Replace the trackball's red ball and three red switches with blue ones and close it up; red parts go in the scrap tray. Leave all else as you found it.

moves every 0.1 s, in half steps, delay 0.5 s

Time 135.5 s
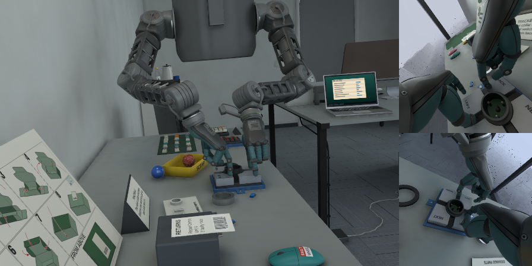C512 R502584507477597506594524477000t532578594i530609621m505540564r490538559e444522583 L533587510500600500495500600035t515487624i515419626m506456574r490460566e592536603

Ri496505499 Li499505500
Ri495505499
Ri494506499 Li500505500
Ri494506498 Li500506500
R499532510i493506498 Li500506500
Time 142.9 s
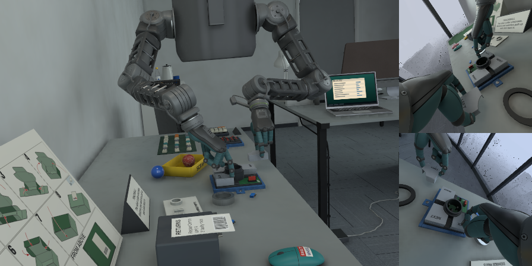C512 R503586506482598504595519477000t532578594i528610621m505540564r490538559e445523584 L545586548498600500495500600030t515485624i515426625m507455563r490457556e616543630

hold
Lt501491499i501508499
Lt500499500i500500501
Lt500502500i500498500
Lt500504500i500496500
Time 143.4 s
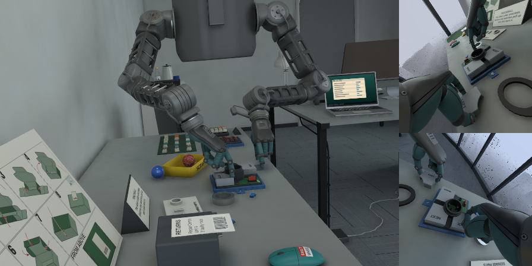C512 R503586506482598504595519477000t532578594i529610621m505540564r490538559e445523584 L544594549498600500495500600030t515485624i515426625m507455563r490457556e615544632

Lt500506500i500492499m500501503r500501502
Lm500501506r500502506
Lt500501500r500503507
Li500499500m500500506r500502506
L501492504m500500506r500501504
L501476504r500500503
L497458495
L492444477
L483450449
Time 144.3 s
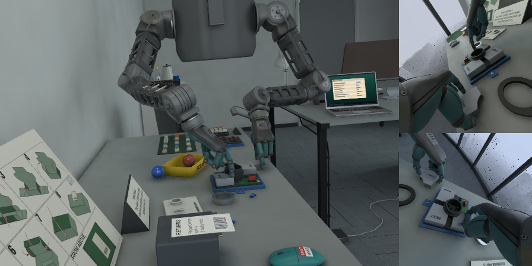C512 R503586506482598504595519477000t532578594i529610621m505540564r490538559e445523584 L544595549498600500495500600040t515492624i515416625m507456568r490459561e615544632

L475470420
L470490402501500497500
L469496396e439482420
L468498399e442476424
L471500406e442472431
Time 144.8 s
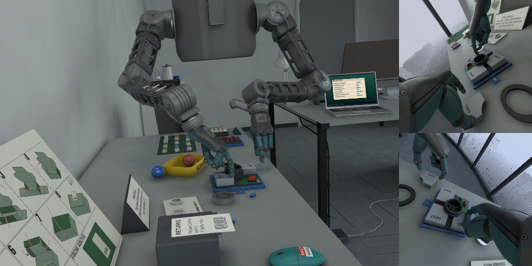C512 R503586506482598504595519477000t532578594i528610621m505540564r490538559e445523584 L544587546498600500495500600039t515490624i515417625m507456574r490460566e615543629

L476500425
L482502447
L490502471
L495502489
L499502498
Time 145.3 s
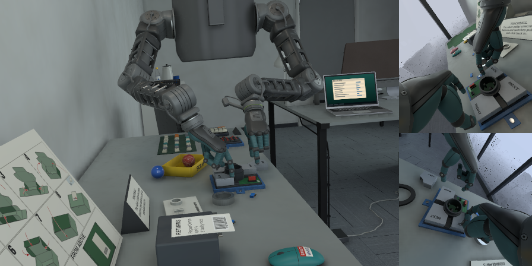C512 R503586506482598504595519477000t532578594i529610621m505540564r490538559e445523584 L536582521500600500495500600039t515490624i515417625m507456574r490460566e600540611

hold
hold
Ri500494503
hold
hold
